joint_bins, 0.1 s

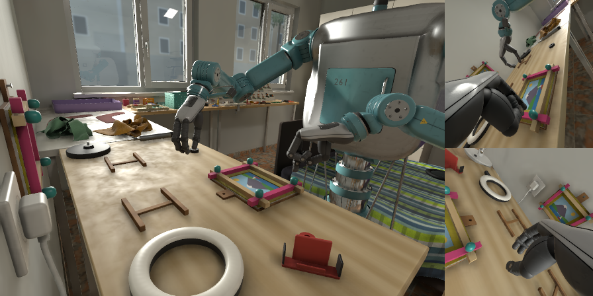R joints 57 29 -42 82 45 -68 9, 624 -188 87, 0 1 -100, 92 40 0, 26, tips 16 26 124, 23 67 125, 7 67 125. L joints 28 30 -42 119 32 -55 6, 459 43 70, 21 -23 -95, -65 70 -31, 0, tips 21 -44 80, 17 -48 125, 6 -44 74. Torso joints 279. Base. Camera 923 337 275, -59 -75 -30, -79 61 4

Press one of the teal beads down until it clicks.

128 128 128 128 128 128 127 68 128 128 128 128 128 128 128 128 128 128 128 128 128 128 128 128 0 128 128 128 128 128 128 128 128 128 128 128 128 128
